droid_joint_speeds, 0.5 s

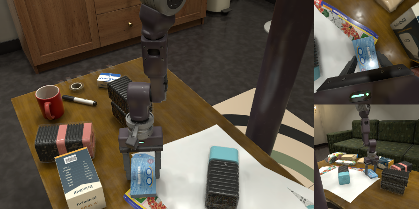R joints -34 118 -4 67 -41 -14 -9, 406 173 20, 1 14 -99, 100 -8 0, 68. Camera 426 722 720, -9 -77 -64, -99 13 -2

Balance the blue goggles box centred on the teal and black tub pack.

[-0.12, -0.24, -0.09, 0.43, 0.21, -0.21, -0.08, 0.40]
